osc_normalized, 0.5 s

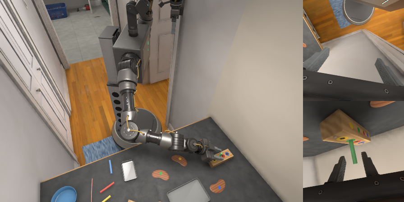R 638 -588 80, 87 11 -47, -13 99 0, 38. L 311 -17 510, 0 0 -100, 0 100 0, 110. Base. Camera 335 -1071 969, -10 68 -73, 99 15 0

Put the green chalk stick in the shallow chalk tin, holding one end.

[0.000, 0.001, -0.003, 0.000, 0.000, 0.000, 0.90, 0.000, 0.000, 0.000, 0.000, 0.000, 0.000, -1.00, 0.000, 0.000, 0.000]
